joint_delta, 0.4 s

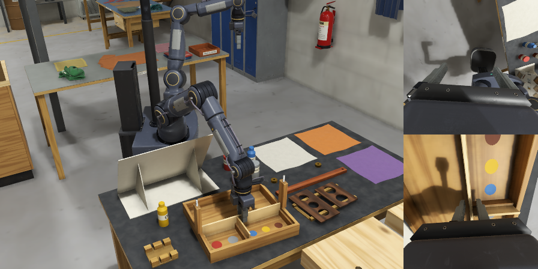R joints 48 43 -13 73 -2 48 -76, 353 -635 59, 0 0 -100, 36 -93 0, 26. L joints -8 8 3 73 -21 103 7, 408 272 482, 0 0 -100, 0 -100 0, 110. Torso joints 590. Base. Camera 242 -1803 1060, -2 88 -48, 100 0 -4

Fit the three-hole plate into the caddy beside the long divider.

R498494499501499506501500 B500500500
